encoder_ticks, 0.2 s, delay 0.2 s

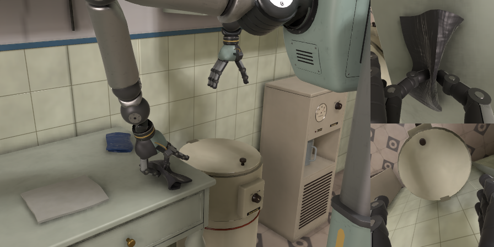R joints 106 -7 -127 60 -62 33 70, 623 20 1049, 0 0 -100, 0 100 0, 126, tips 0 -75 145, 23 74 147, 0 74 147, -23 74 147. L joints -26 104 -34 119 -11 3 35, 316 407 881, 21 -35 -91, -23 89 -39, 4, tips 0 13 143, 23 -84 143, 0 -9 146, -23 -77 145. Torso joints 848. Camera -634 701 1393, 87 -34 -34, -37 -93 0
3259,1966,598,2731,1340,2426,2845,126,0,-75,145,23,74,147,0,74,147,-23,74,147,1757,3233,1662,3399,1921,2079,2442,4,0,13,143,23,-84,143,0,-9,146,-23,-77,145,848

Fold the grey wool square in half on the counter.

3259,1965,597,2730,1340,2427,2845,126,0,-75,145,23,74,147,0,74,147,-23,74,147,1761,3252,1607,3385,1977,2071,2415,0,0,6,141,23,-89,140,0,4,140,-23,-78,145,848
